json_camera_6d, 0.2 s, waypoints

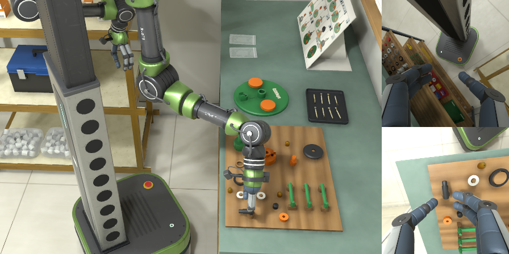R 179 227 1475, 1 72 69, 6 -69 72, 28, tips 0 -23 145, 12 22 147, -12 22 147. L -271 -245 1932, 10 93 35, -62 -21 75, 50, tips 0 34 145, 12 -33 146, -12 -33 146. Base. Camera 2118, -1 -72 -69
{"right": {"position": [0.179, 0.227, 1.475], "rotation": [-0.998, -0.038, 0.048, 0.061, -0.690, 0.721], "gripper": 0.028, "thumb": [0.000, -0.023, 0.145], "index": [0.012, 0.022, 0.147], "middle": [-0.012, 0.022, 0.147]}, "left": {"position": [-0.271, -0.245, 1.932], "rotation": [-0.775, 0.294, -0.560, -0.624, -0.214, 0.751], "gripper": 0.050, "thumb": [0.000, 0.034, 0.145], "index": [0.012, -0.033, 0.146], "middle": [-0.012, -0.033, 0.146]}, "base": [0.000, 0.000, 0.000]}

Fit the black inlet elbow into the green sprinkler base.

{"right": {"position": [0.177, 0.247, 1.495], "rotation": [-0.998, -0.038, 0.048, 0.061, -0.690, 0.721], "gripper": 0.028, "thumb": [0.000, -0.023, 0.145], "index": [0.012, 0.022, 0.146], "middle": [-0.012, 0.022, 0.146]}, "left": {"position": [-0.271, -0.245, 1.932], "rotation": [-0.770, 0.309, -0.558, -0.628, -0.211, 0.749], "gripper": 0.050, "thumb": [0.000, 0.034, 0.146], "index": [0.012, -0.033, 0.146], "middle": [-0.012, -0.033, 0.146]}, "base": [-0.001, 0.000, 0.000]}
